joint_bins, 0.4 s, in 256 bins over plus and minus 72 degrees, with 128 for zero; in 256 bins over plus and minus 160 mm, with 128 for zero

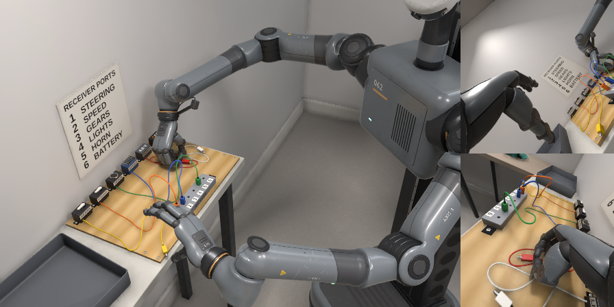R joints 51 71 -54 80 109 -61 -20, 613 -333 -1, -27 15 -95, 80 59 -13, 0, tips 18 34 107, 24 49 108, 6 44 75, -13 40 67. L joints 43 24 -6 72 108 -53 -83, 740 67 151, 54 -68 -50, -3 58 -82, 96, tips 17 13 122, 29 -106 123, 6 -107 125, -18 -107 121. Torso joints 570. Camera 842 789 929, -26 -74 -62, -93 37 -5

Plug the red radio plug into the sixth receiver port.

128 128 128 128 128 127 128 0 129 131 128 128 126 127 128 128 125 128 128 125 128 128 128 128 128 128 128 255 128 128 128 128 128 128 128 128 128 128 128 128 128
